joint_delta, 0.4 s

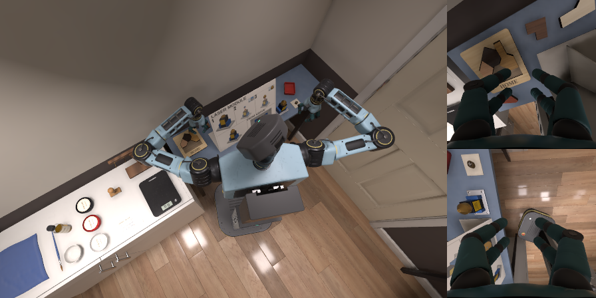R joints 55 95 -44 131 -81 96 16, 338 -353 205, 0 0 -100, -94 -35 0, 42, tips 19 -29 131, 19 29 131, -19 29 131, -19 -29 131. L joints 66 63 -67 122 -97 98 -34, 392 230 126, -4 0 -100, -3 -100 0, 32, tips 19 24 131, 19 -24 131, -19 -24 131, -19 24 131. Torso joints 679. Base. Camera -165 182 1206, 36 -6 -93, -17 -99 0

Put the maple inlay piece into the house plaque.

R500502500500501499499499t500500500i500501500m500500500r500500500 L520287425301416486098501t500500500i500500499m500500499r500500499 B500500500
